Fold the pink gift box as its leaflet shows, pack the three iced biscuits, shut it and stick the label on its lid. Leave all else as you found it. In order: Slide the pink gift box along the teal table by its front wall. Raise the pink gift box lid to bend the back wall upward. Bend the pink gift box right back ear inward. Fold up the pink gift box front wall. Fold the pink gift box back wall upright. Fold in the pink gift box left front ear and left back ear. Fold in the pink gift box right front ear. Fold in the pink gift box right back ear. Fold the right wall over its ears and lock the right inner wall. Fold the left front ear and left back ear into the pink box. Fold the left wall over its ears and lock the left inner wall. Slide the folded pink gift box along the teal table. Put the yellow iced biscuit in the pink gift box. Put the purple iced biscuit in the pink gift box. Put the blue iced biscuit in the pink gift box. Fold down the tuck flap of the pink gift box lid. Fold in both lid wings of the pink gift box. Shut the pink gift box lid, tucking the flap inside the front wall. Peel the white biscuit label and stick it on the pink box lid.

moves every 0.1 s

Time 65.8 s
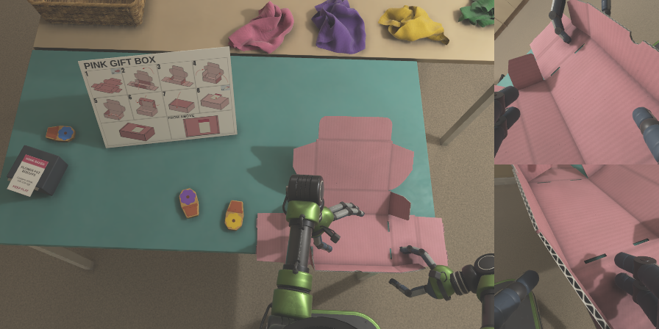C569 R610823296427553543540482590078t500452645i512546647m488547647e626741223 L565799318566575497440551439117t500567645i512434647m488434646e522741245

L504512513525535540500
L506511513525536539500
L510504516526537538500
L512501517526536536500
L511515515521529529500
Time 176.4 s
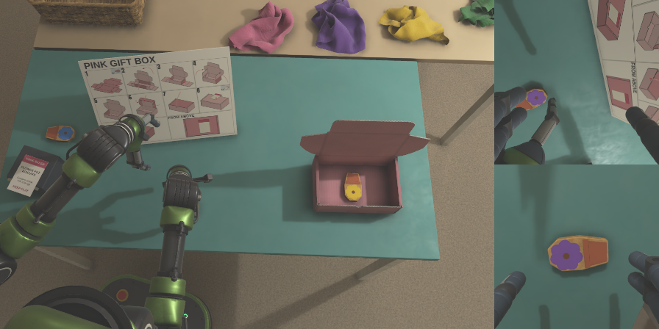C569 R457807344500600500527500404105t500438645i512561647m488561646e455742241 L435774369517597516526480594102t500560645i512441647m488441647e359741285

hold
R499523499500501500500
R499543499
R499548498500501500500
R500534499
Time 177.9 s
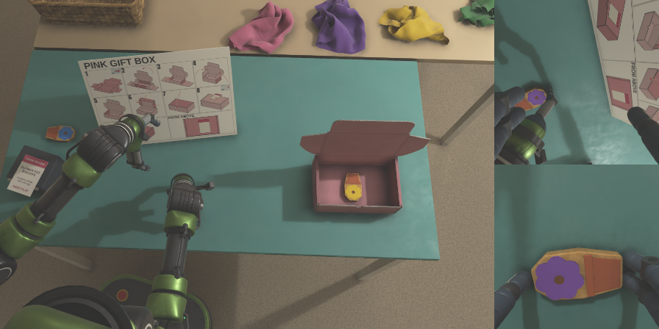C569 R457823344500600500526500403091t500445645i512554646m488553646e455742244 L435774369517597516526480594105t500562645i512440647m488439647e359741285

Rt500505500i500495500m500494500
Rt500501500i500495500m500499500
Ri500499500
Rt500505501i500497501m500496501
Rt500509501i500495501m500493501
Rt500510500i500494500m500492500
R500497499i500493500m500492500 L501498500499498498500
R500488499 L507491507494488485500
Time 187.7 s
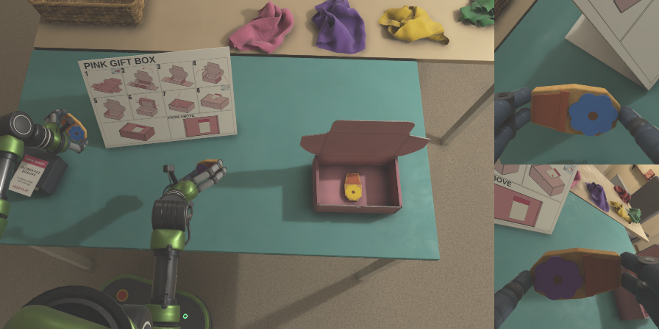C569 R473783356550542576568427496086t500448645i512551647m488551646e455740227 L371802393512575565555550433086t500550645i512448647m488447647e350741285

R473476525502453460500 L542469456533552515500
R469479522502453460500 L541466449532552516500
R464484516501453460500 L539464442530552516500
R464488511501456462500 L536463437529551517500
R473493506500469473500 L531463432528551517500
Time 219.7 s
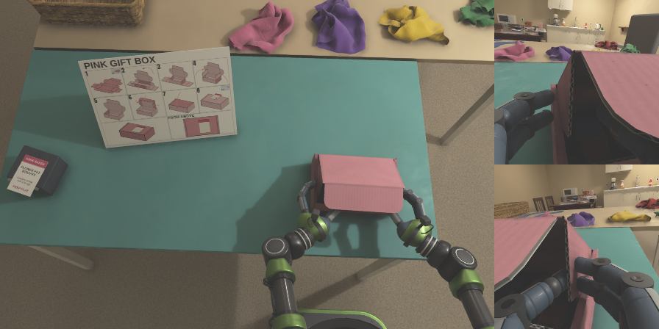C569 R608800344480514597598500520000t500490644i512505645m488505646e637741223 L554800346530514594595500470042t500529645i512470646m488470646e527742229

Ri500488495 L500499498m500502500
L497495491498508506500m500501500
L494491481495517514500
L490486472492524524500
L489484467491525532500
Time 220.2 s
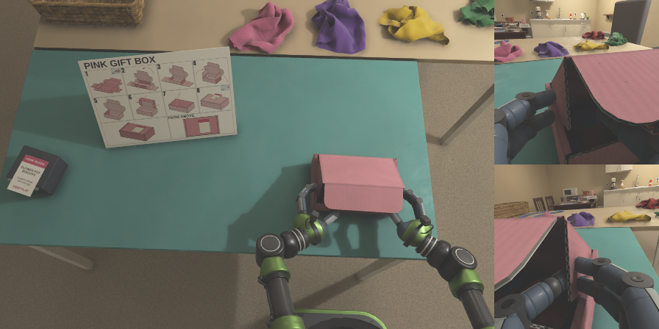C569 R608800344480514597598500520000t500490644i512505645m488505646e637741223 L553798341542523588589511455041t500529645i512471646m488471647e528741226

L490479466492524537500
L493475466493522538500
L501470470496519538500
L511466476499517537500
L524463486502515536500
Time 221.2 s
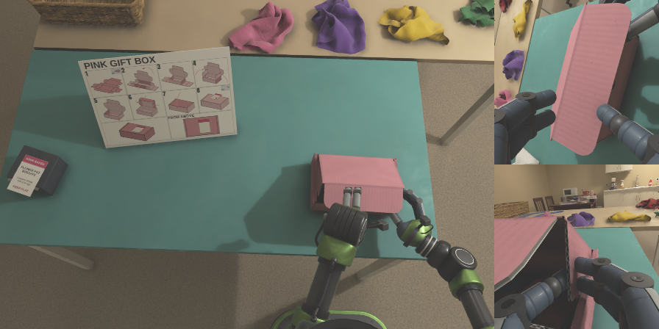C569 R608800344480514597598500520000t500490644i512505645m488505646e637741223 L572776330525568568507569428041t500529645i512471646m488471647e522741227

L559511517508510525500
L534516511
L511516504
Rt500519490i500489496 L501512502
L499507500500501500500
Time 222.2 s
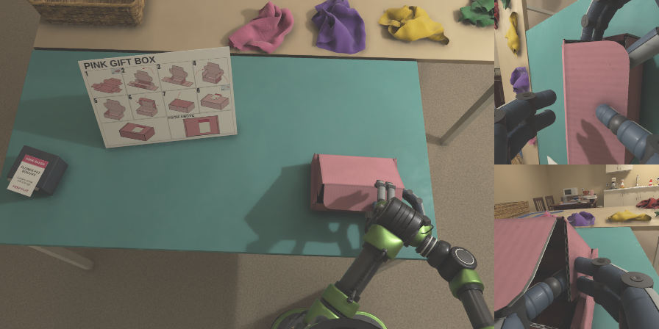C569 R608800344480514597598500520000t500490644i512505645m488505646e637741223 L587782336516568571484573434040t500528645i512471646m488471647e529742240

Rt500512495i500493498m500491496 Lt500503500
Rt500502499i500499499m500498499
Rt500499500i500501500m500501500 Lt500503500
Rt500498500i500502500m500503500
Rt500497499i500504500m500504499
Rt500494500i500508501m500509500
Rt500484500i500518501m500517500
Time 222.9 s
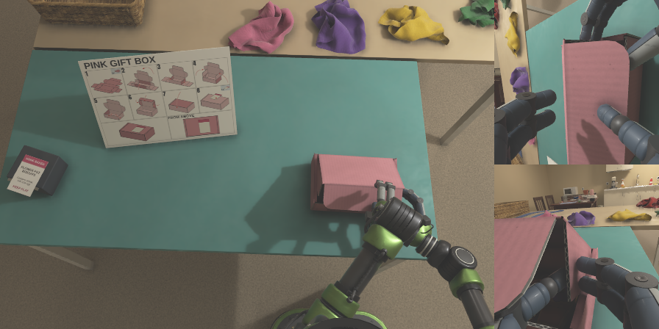C569 R608801344480514597598500521007t500486644i512509645m488510646e637741223 L587782336516568571484573434042t500530645i512471646m488471647e529742240

Rt500478501i500524501m500524501
Rt500473501i500528501m500528501
Rt500479500i500524500m500524500 Lt500501501
hold
Ri500508500
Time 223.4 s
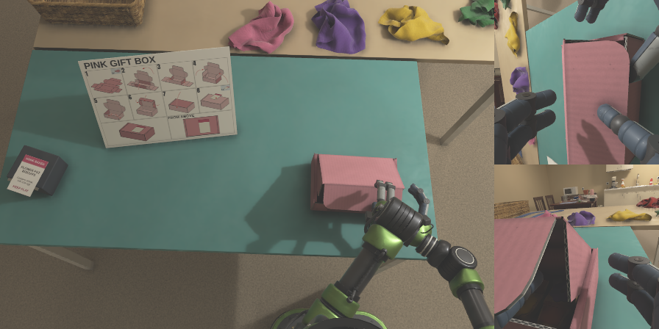C569 R608800344480514597598500521071t500455645i512542647m488543647e637741224 L587782336516568571484573434042t500530646i512471646m488471647e529742240

hold
hold
R502498494498498500500
R508496484493495498500 Lt500501500
R517494475487493497500
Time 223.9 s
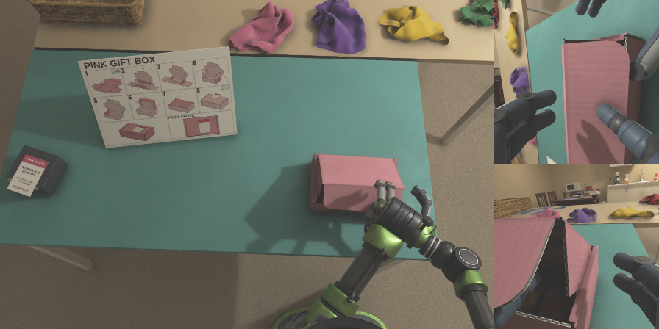C569 R609800341476519595597500524075t500453645i512545647m488545646e636741222 L587782336516568571484573434042t500530646i512471646m488471647e529742240

R526492473482493495500
R535490479479495494500
R542485493478498494500
R544481510478501494500 Lt500500499
R538477533480504494500
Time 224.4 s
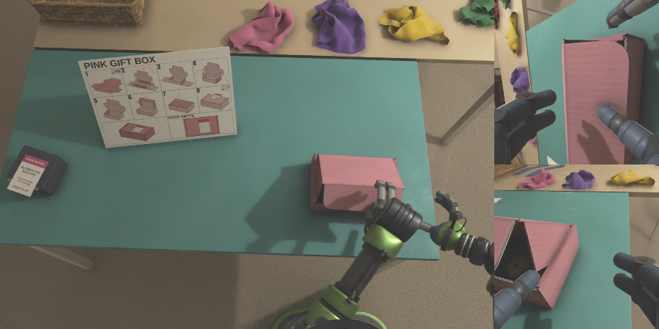C569 R625795337474548584596501529075t500453645i512545647m488545646e632740216 L587782336517568571484573434042t500530645i512471646m488471647e529742240

R526477552481507494500
R511478567482510495500
R495483575482511496500
R478491577483511497500 Lt500500501
R462500574483510498500
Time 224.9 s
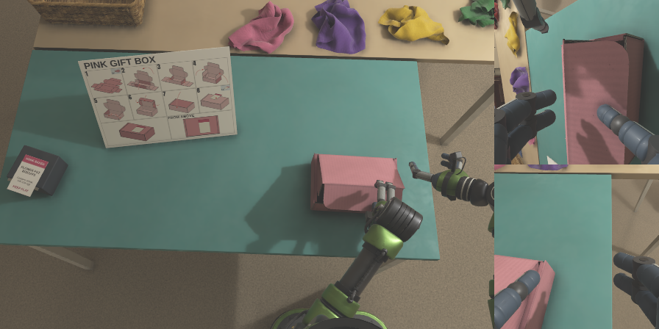C569 R626789366489570570599500515075t500453645i512545647m488545646e638742241 L587782336516568571484573434042t500530645i512471646m488471647e529742240

R449511566483508498500
R439522555483506498500
R433533539484504498500
R432540523486503499500
R437543505488502500500
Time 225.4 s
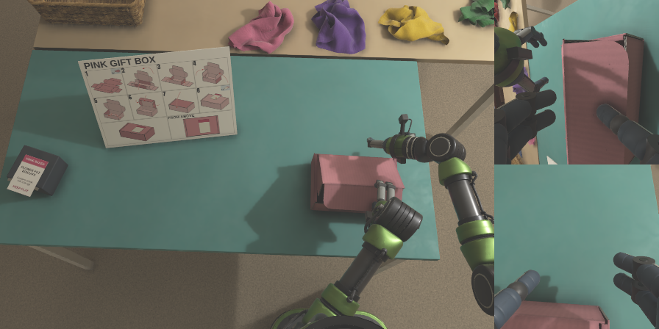C569 R600801386497585552600500507075t500453645i512545647m488545646e632733272 L587782336516568571484573434041t500529646i512471646m488471647e529742239

R448539492491501500500
R468529485494500500500
R485517485
hold
R500502494 Lt500501500
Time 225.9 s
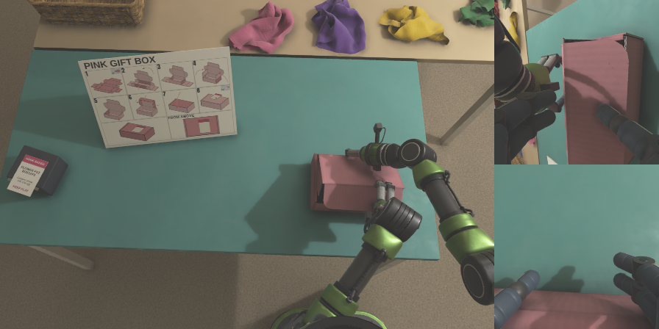C569 R589811381497588547600500507075t500453645i512545647m488545646e626730278 L587782336516568571484573434041t500529646i512471646m488471647e529742239

hold
hold
hold
L498505501502500499500
L496510503504501499500
L495516506506501499500t500501500
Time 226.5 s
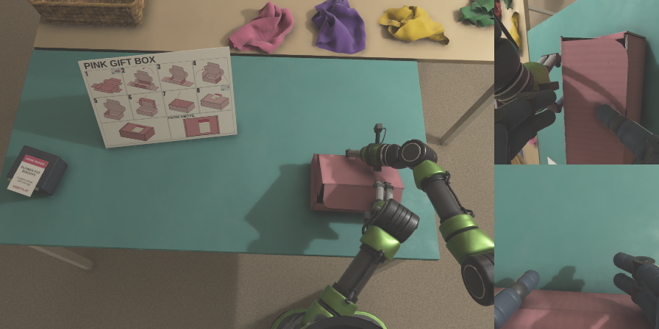C569 R589811381497589546600500507076t500453645i512545647m488545646e626730278 L587784336517566573484575436041t500529645i512471646m488471647e528742239

L497517508506500499500
Rt500501501 L499517509507500498500
L500514509508500498500
L500512509508500498500
L500509508507500498500t500502501
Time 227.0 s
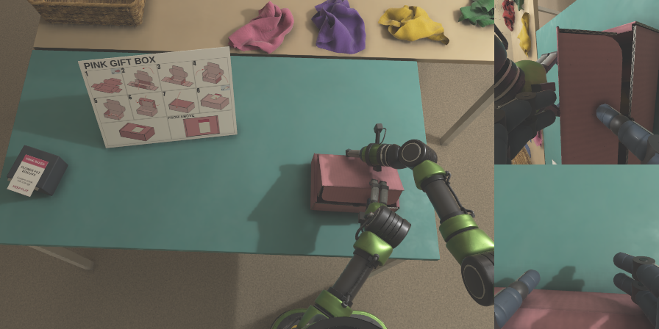C569 R589811381497589546600500507075t500453646i512545647m488545646e626730278 L586790340519558579486581443041t500529645i512471646m488471647e527742237

L500507507506500498500
L500506505506500499500
L500507502506500499500
Rt500501499 L500510500506500499500
L500512498505500498500
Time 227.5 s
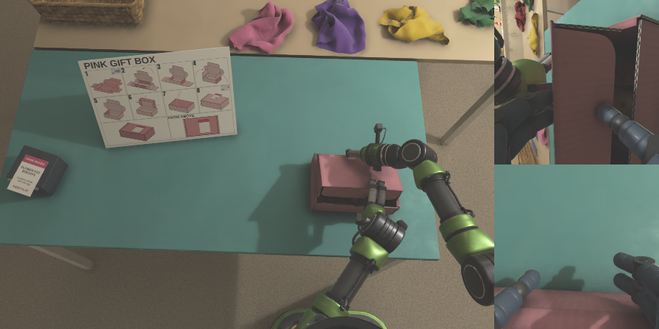C569 R589811381497589546600500506075t500454646i512545647m488545646e626730278 L586794342520551584488586450043t500531646i512470646m488471647e526742235

L500512498504500499500i500501501
L500508498
Lt500499500i500502501
Li500503500
R500499499t500499500
Li500504499
L500500499t500499499
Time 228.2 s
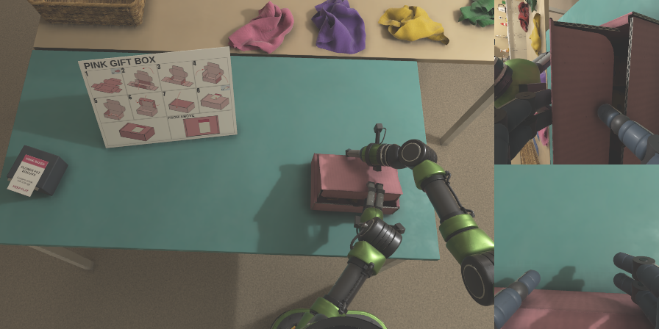C569 R589811381497589546600500506075t500454645i512545647m488545646e626730278 L586796341520549585489587453043t500531646i512470647m488471647e525742234

L498500498495500501500m500501500
L495499495489500503500t500498499i500504499
L495499493482500504500i500505499
Rt500500501 L496501492477500506500t500496500m500503500
L498503492473500507500t500491498i500508498m500507498
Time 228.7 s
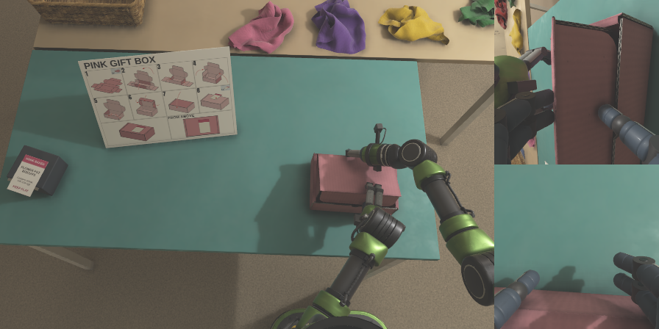C569 R589811381497589546600500507076t500453645i512545647m488545646e626730278 L585797339518564575486577438044t500531645i512470647m488471647e528742238

L499505492472500507500t500487497i500512497m500511497
L499509492474500506500t500502501i500501500m500499500
L500513492479500505500t500506502
Rt500500499 L500518493485500504500i500495501m500494502
L500520494i500497501m500496501
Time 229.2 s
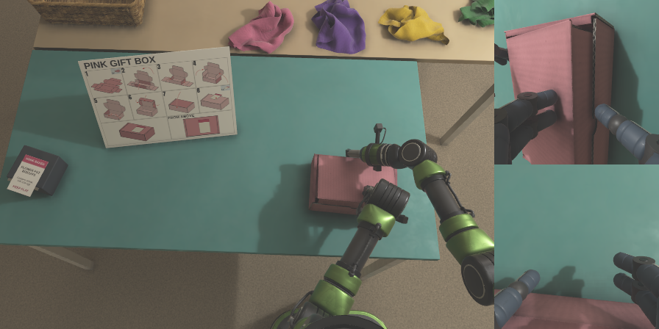C569 R589811381497589546600500507075t500453646i512545647m488545646e626730278 L584801336512587549480550416040t500528646i512472646m488472647e535740250

L500518496496500501500m500499500
L500514497
Lm500501500
L500504499
Li500501500m500502500
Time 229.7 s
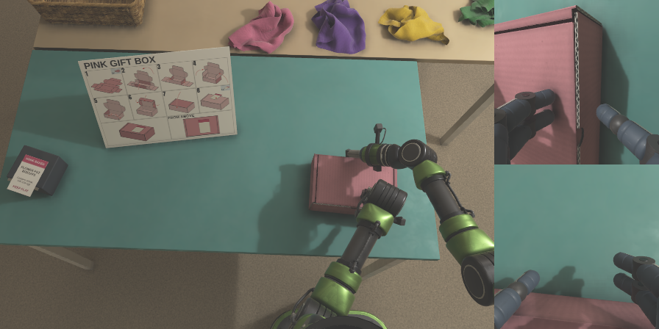C569 R589811381497589546600500507075t500453645i512545647m488545646e626730278 L584807335511588546480547414042t500529646i512470647m488470647e536740251

hold
Li500502500
Lm500503500
hold
R500498500 L500499499t500495500i500506500m500506500
R500493504 L500491497
R502484508 L497482494t500495500i500506500
R508471509 L484470487t500496499i500504499m500503499
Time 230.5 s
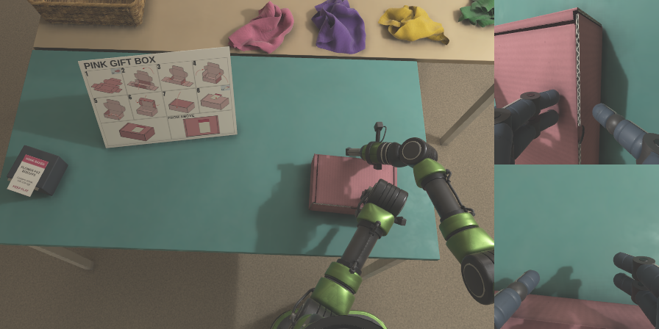C569 R589809382497589546600500507075t500453645i512545647m488545646e626730278 L584805334511588546480547414033t500525646i512475647m488475647e536740251

R516460506 L470464485501501498500t500488496i500509497m500509497
R532455496 L464467506504508486500t500499500i500502500m500502500
R544458484502502500500 L465474533509515473500t500502501
R546469473511509501500 L461476553517519467500
R541480465520517502500 L455474556523518468500
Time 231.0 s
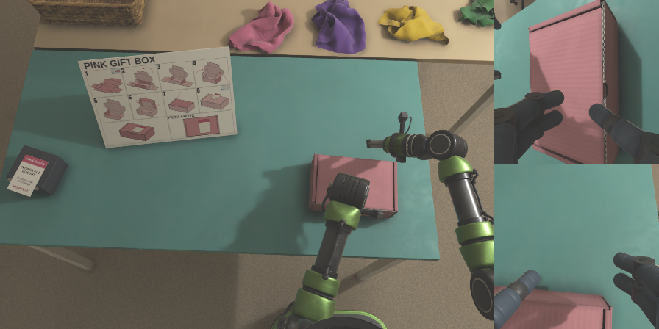C569 R603793380498587550600501504075t500453645i512546647m488545646e632735268 L571792340538578549481559421027t500522645i512478647m488478647e529742244

R537480457527522503500 L445472549528515474500
R534474455527523503500 L438473540530512480500
R525477465520516502500 L430479529531508485500
R514487481511509501500 L426485520530505489500
L422494511529502493500
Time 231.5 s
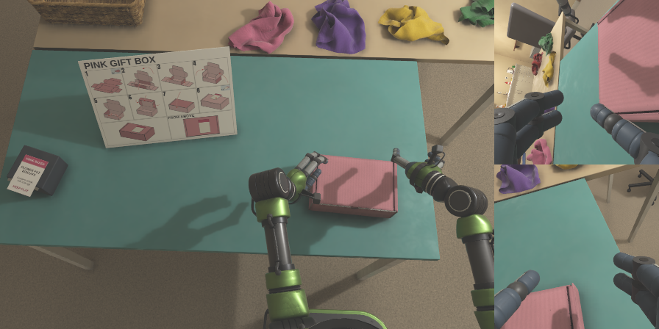C569 R615784366510568573598507479075t500453645i512545647m488545646e636742236 L545781357567537564493589456028t500523646i512478647m488478647e525741245

R501500500 L422500505528500497500
L422506496527497501500
L423509488525495503500
L424512480523493506500
L426514476521491508500
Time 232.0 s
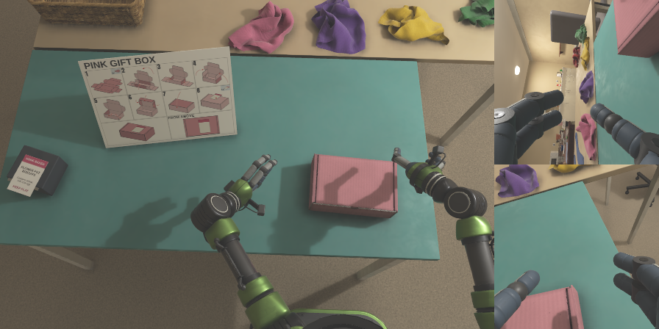C569 R616784366511567573597507478075t500453645i512545647m488545646e636742235 L511783357565509575494600493028t500523646i512478647m488478647e521741244

L429517472520490510500
L435518472517489511500
L455513479512492508500
L477507488
hold
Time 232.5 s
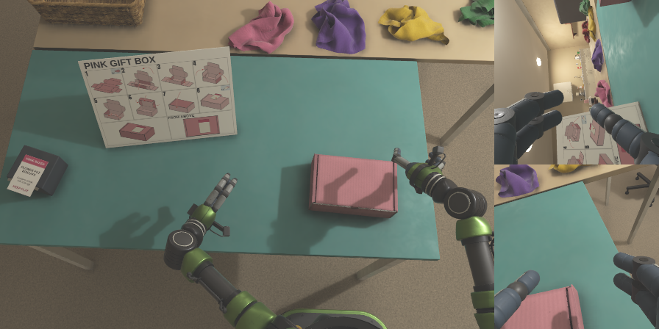C569 R615784366511567573597507478075t500453645i512545647m488545646e636742235 L487788347555499584481597514028t500523646i512478647m488478647e519741243

hold
hold
hold
hold
L502499500
hold
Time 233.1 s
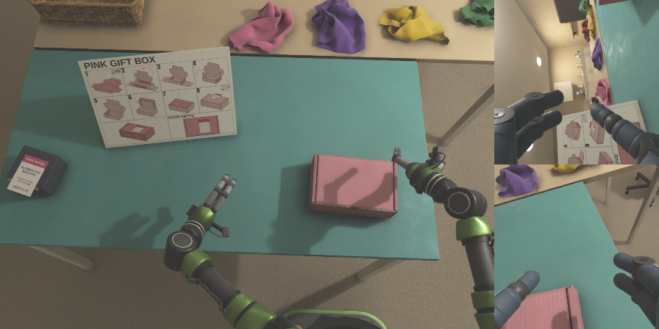C569 R616784366511567573597507478075t500453645i512545647m488545646e636742235 L487789347555499584481597514028t500523646i512478647m488478647e519741243

hold
hold
B500501500
B499507503
B497520509
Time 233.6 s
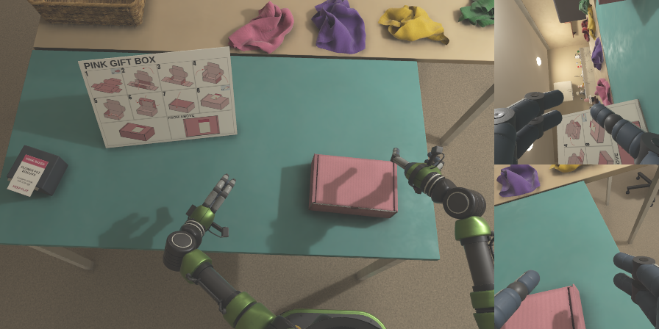C569 R614784366511567573597508479075t500453645i512546647m488545646e635742235 L485788347554499584480597514028t500523646i512478647m488478647e518741243

B495534515
B494546520
B493553523
B492556524
L500500499 B492554523
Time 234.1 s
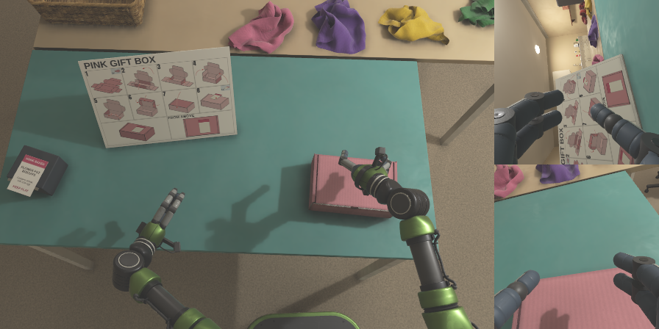C569 R575784365505567574599507486075t500453645i512545647m488545646e611742236 L448789335548499588480597512028t500523646i512478647m488478647e493741235

B493548521
B494538517
B496526512
hold
hold
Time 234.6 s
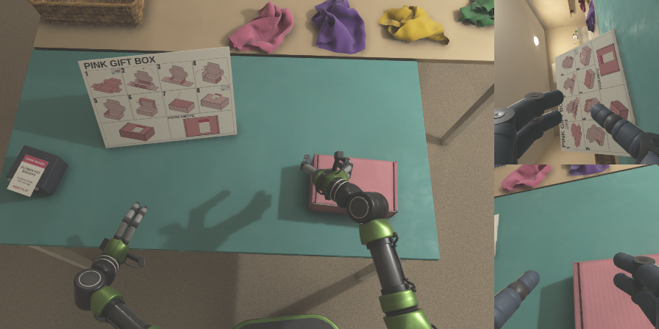C569 R554784362502567574599507491075t500453645i512545647m488545646e592742236 L429789327544499590480597511028t500523646i512478647m488478647e475741228

hold
hold
hold
hold
hold
